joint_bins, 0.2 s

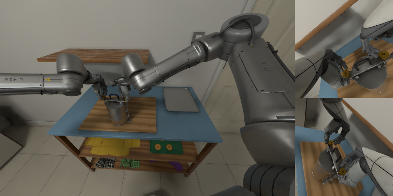R joints 109 51 -98 125 63 -59 89, 593 -5 213, -1 -2 -100, 94 34 -1, 25, tips 15 30 134, 26 72 135, 6 71 135, -11 46 61. L joints 96 63 -88 122 64 -62 76, 642 122 215, -1 -1 -100, -97 24 1, 26, tips 15 -29 134, 26 -71 135, 6 -72 136, -11 -45 63. Torso joints 642. Base. Head -14 38. Camera 140 -19 553, 76 -19 -62, -24 -97 0

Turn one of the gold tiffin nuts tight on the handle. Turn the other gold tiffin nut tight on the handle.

125 136 127 121 146 170 53 64 128 128 128 128 128 128 128 128 128 128 128 130 134 109 125 126 130 73 209 65 128 128 128 128 128 128 129 128 127 128 129 130 128 128 128 128 128 128
